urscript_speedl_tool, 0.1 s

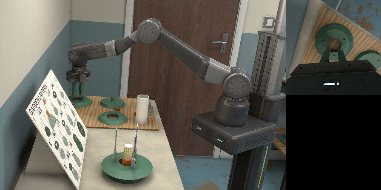R -276 602 1628, -5 100 7, 78 -1 62, 25. Base. Camera 1478, 3 34 94, 100 -9 0

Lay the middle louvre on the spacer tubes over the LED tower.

speedl(in_tool([0.008, 0.003, 0.007, 0.00, 0.00, 0.00]), a=5)
rq_move(196)
set_base([0.000, 0.000, 0.00])
